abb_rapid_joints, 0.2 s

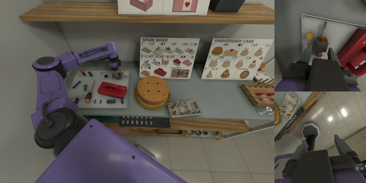R joints 163 73 57 118 8 -152 109, 341 -319 375, 0 0 -100, 0 -100 0, 94. L joints 93 71 76 83 -59 -94 -20, 521 474 62, 0 0 -100, -87 -50 0, 56. Torso joints 779. Base. Head 31 55. Camera 112 37 623, 49 29 -82, 52 -86 0
T_ROB_R: MoveAbsJ [163.1,73.4,56.6,117.7,8.2,-151.7,109.2], vmax, fine, tool0;
T_ROB_R: g_MoveTo 94.0;
T_ROB_L: MoveAbsJ [93.2,70.6,75.7,82.5,-59.2,-94.4,-20.2], vmax, fine, tool0;
T_ROB_L: g_MoveTo 56.2;
Set_torso [778.5];
Set_base [0.0,0.0,0.0];
Set_head [31.0,55.1];

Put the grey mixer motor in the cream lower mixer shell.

T_ROB_R: MoveAbsJ [163.0,73.4,56.7,117.7,8.2,-151.6,109.2], vmax, fine, tool0;
T_ROB_L: MoveAbsJ [91.2,70.2,74.6,82.1,-60.9,-90.5,-21.9], vmax, fine, tool0;
T_ROB_L: g_MoveTo 50.2;
Set_head [30.9,55.1];
